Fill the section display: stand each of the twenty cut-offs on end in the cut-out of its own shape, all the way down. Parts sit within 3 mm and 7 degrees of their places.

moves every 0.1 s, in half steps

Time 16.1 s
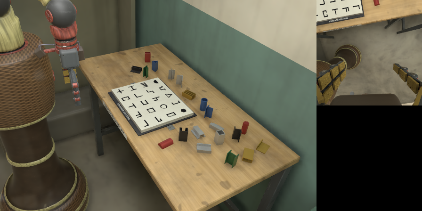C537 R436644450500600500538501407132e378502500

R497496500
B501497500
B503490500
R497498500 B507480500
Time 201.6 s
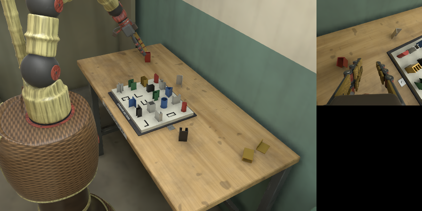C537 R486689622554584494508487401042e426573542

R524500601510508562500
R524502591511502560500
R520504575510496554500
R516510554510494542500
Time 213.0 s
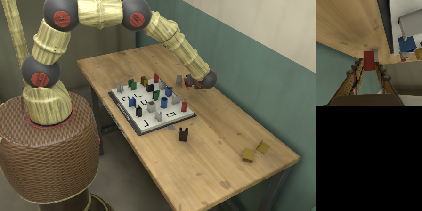C537 R550694559488554584401499486033e483584483

R502562491
R496542499
R494526501
R497516500
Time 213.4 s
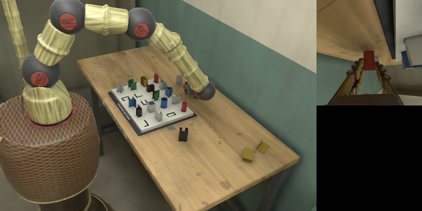C537 R550705558489550586401500487033e487592482

R500510500
R501506498
R498502499
hold
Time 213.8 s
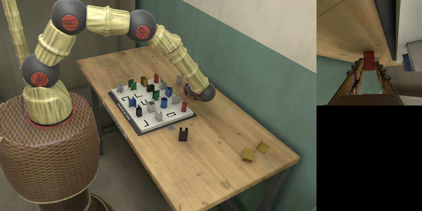C537 R551706558489550586401499487033e488594482

hold
hold
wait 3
R499498502
hold
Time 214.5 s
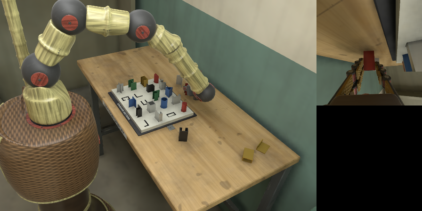C537 R551706559488550586401499487033e488594483

hold
hold
R498498499500500500517
hold
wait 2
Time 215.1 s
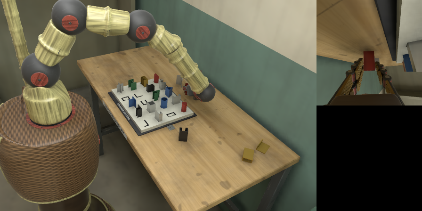C537 R551707559488550586401499487038e488594483

hold
hold
hold
hold
R499490489
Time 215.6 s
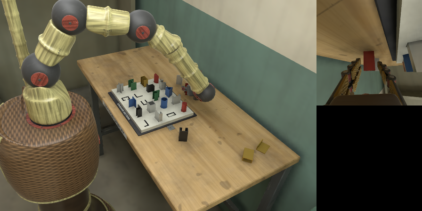C537 R551707559488550586401499487050e488594483

R500480472
R504468457499494492500
R505456453497480475500
R505452465492466458500
